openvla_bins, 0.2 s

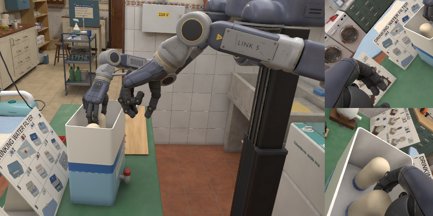R -238 42 1089, -6 92 38, -33 34 -88, 43, tips 15 19 124, 24 77 125, 7 77 125, -10 40 64, -21 39 57. L -52 9 700, -6 93 38, 97 15 -21, 20, tips 15 -30 124, 24 -65 126, 6 -65 126, -10 -40 66, -21 -39 59. Base. Camera 740, 6 -93 -37

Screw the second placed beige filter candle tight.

128 128 127 122 202 158 75 128 129 129 128 126 128 127 125 128 128 128 126 128 128 126 128 128 128 128 128 128 53 128 128 128 128 128 128 128 128 128 128 128 128 128 128 128 128 128 128
